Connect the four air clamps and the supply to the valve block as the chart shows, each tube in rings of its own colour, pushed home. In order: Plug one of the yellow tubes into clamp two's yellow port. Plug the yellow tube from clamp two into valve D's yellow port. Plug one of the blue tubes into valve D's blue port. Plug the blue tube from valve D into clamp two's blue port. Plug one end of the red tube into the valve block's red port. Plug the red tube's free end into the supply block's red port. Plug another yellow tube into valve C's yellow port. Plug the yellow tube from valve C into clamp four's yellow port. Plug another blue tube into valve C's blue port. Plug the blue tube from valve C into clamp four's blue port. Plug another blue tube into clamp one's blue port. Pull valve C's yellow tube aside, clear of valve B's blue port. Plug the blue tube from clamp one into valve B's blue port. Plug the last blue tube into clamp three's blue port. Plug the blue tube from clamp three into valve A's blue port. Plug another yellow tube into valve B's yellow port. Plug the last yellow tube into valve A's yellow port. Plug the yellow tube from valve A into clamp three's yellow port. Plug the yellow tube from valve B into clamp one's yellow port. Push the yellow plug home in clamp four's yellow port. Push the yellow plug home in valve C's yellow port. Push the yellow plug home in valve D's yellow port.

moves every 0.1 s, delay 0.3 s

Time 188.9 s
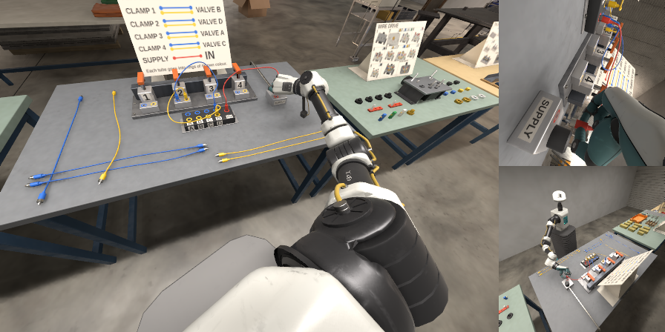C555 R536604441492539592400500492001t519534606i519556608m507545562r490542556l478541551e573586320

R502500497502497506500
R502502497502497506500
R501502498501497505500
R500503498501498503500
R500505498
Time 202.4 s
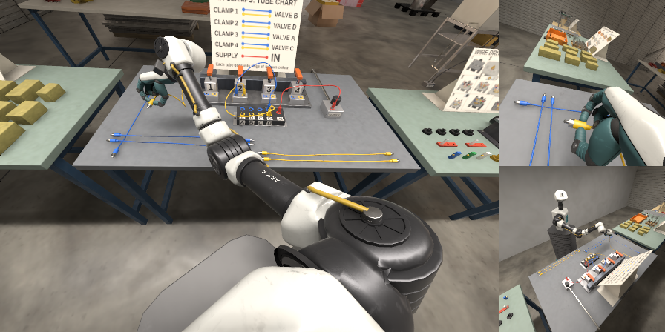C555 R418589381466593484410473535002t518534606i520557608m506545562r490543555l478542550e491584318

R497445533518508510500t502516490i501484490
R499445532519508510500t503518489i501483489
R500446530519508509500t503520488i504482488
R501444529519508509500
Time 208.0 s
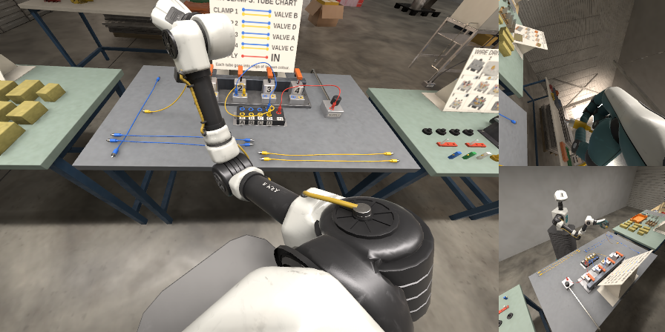C555 R449547393476555580420442516002t518534606i519556608m506545563r490544556l478542551e496598311

R551538508502511486500
R550539509502510485500t502518490i504483489
R548540509501510485500t502520488i504482487
R547540508501509485500t502518490i504483489
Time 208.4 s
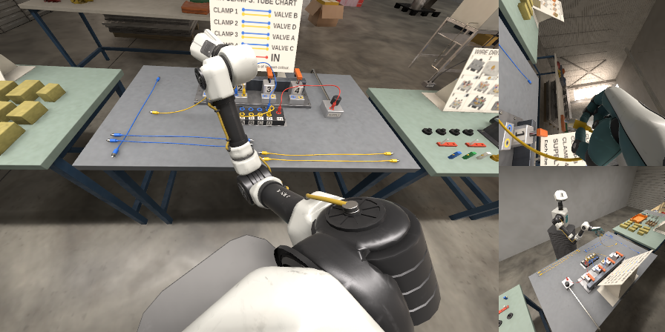C555 R472563397498555584414456527002t518534606i519556608m506545563r490544556l478542551e513609310

R546540508501508484500t501514492i503486491m500500499l501500499
R545537507501506484500t500509495i502490494r500500499
R541533506501505485500i502491495
R537529504501504487500
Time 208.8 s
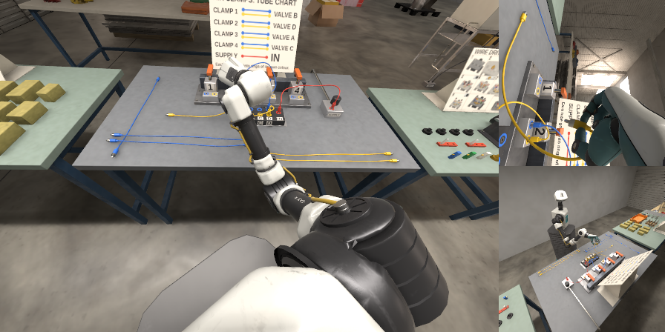C555 R493580402521551583411474538002t518534606i519556608m506545563r490544556l478542551e534616306

R530526502501504489500l500500501
R523522501501503491500r499500500
R515519500501501494500
R508516499501500497500
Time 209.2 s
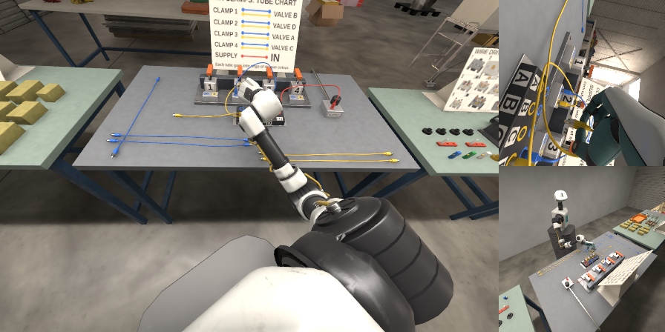C555 R511595405538544582411492545002t517534606i519556608m506545562r490543555l478542550e553617302

R503509499
R500502499
hold
hold
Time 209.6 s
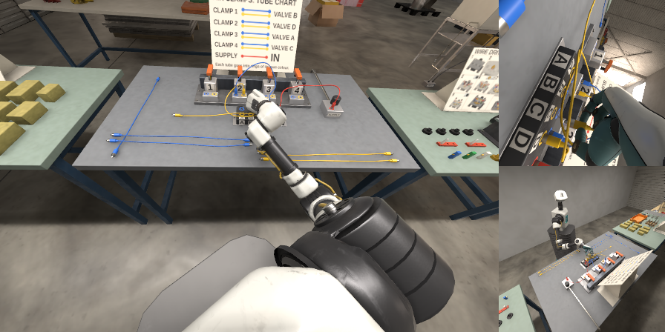C555 R518604406543539582412500547002t517534606i519556608m506545562r489543555l478542551e560617298

hold
hold
R500497500
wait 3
R499498499497500501500
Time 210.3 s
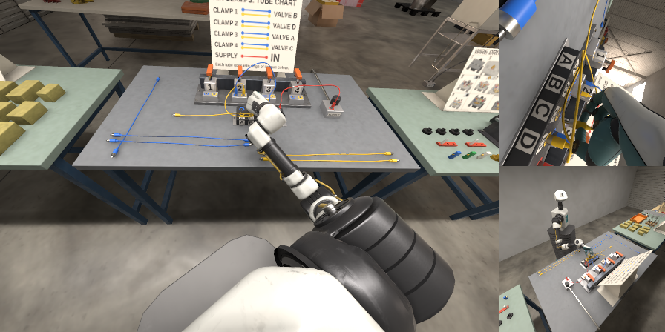C555 R519605406543539581412500547002t517534606i519556608m506545562r489543555l478542551e560617298

R499498499493500503500
R499498500492500504500
R499498500491500505500
R498499500491500505500
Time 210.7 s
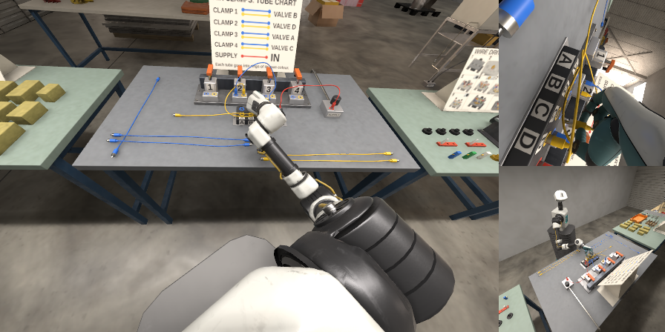C555 R519605406543540581412500547002t517534606i519556608m506545562r489543555l478542551e560617298

R498499499491500505500t501510495i501490494m500500501
R499500499492500504500t501509496
R499500499494500503500
R500503499496500502500
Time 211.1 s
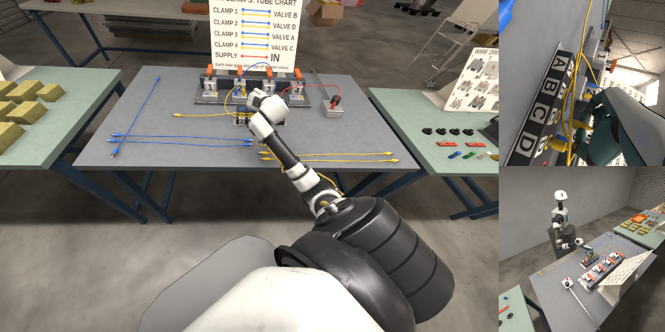C555 R518606406540553575412500547002t517534606i519556608m506545562r489543555l478542551e561614302

R500505499
R500507499
R499507499
R500508499t502511494
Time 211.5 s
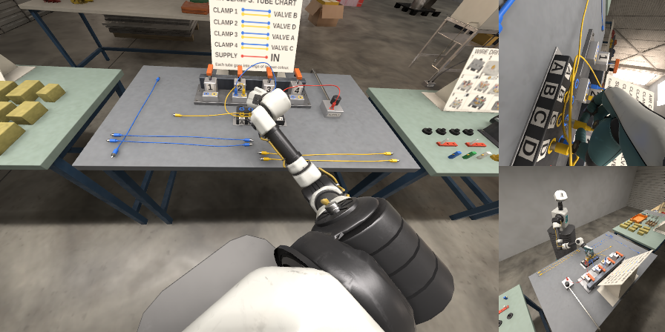C555 R518607406537561570412500547002t517534607i518556608m506545563r489543555l478542551e561612305

R500510499t503513493i503488493
R500511499t503515492i503486492
R500513498t504517491i503484491
R500512498t506518490i504483489
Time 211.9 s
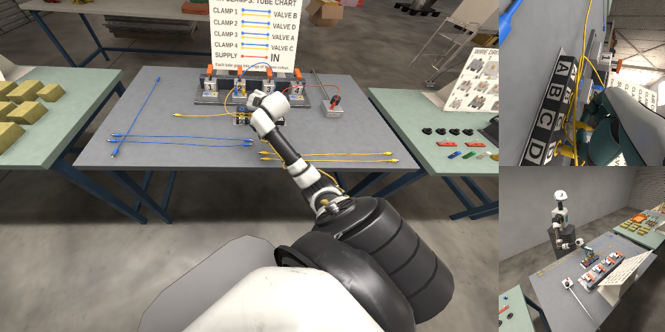C555 R517610407537561570412500547002t516534606i519556608m506545563r489543555l478542551e561613304

Rt507519489i504481487
hold
hold
R501501497
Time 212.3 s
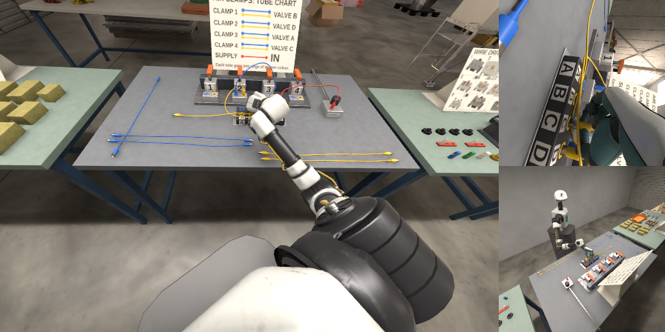C555 R517612407537561570411500546001t512535605i519556608m506545563r489543555l478542551e561613304

R501494497
R500490498
R499488499
R499489498t505516491i503484490m500500499
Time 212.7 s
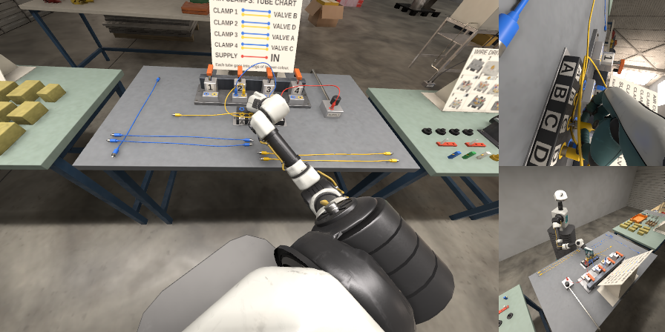C555 R518611407537561570412500547000t512536605i519556608m506545563r489543555l478542551e561613304

R500490498501500500500t504512495i502488494l500500499
Rt504509496i502490495
hold
R499498499l501500500
